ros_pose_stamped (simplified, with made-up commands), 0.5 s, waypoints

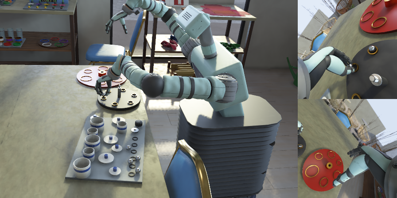R 555 -335 274, 0 0 -100, 100 0 0, 81, tips 13 -10 103, 18 89 104, 3 90 105. L 633 -59 48, 0 0 -100, -94 35 0, 13, tips 12 -26 105, 18 -50 106, 3 -52 105. Base. Camera 675 1303 765, -17 -86 -48, -99 16 7
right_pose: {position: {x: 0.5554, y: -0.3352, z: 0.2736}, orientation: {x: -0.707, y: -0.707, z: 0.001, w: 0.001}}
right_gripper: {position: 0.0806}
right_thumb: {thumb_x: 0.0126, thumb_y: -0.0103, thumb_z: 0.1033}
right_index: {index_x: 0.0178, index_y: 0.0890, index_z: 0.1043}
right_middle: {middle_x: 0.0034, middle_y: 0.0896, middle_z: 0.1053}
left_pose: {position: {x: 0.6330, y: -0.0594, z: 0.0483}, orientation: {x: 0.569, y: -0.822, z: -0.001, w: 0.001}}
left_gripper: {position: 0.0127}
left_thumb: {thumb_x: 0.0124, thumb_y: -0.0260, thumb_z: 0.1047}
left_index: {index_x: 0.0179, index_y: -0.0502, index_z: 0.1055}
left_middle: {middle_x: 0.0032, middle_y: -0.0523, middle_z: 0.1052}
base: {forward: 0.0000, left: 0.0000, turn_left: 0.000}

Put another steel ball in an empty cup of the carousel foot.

right_pose: {position: {x: 0.5556, y: -0.3349, z: 0.2736}, orientation: {x: -0.707, y: -0.707, z: 0.001, w: 0.001}}
left_pose: {position: {x: 0.6331, y: -0.0600, z: 0.0335}, orientation: {x: 0.569, y: -0.823, z: -0.001, w: 0.001}}
left_gripper: {position: 0.0147}
left_thumb: {thumb_x: 0.0124, thumb_y: -0.0246, thumb_z: 0.1048}
left_index: {index_x: 0.0179, index_y: -0.0517, index_z: 0.1056}
left_middle: {middle_x: 0.0032, middle_y: -0.0538, middle_z: 0.1051}
